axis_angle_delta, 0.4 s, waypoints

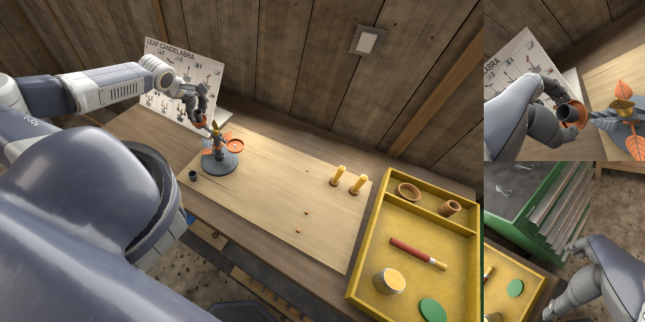R 288 -405 204, 51 47 -72, 33 -88 -34, 96, tips 15 -12 123, 21 106 124, 4 106 125, -13 107 122, -28 104 102. L 440 557 192, -1 0 -100, -94 -35 1, 42, tips 15 -19 124, 24 -75 126, 7 -76 125, -10 -40 66, -21 -39 59. Base. Head 41 51. Camera 88 51 690, 47 41 -78, 66 -75 0

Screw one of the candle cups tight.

right position: 0.0 0.0 0.0
left position: 0.1 0.0 0.0; rotation: 0.00 0.00 1.00 32.6; gripper: 4.2; thumb: -0.1 0.0 0.0; index: 0.0 -0.1 0.0; middle: 0.0 0.0 0.0; ring: 0.0 0.0 0.0; little: 0.0 0.0 0.0
head: -0.1 0.0
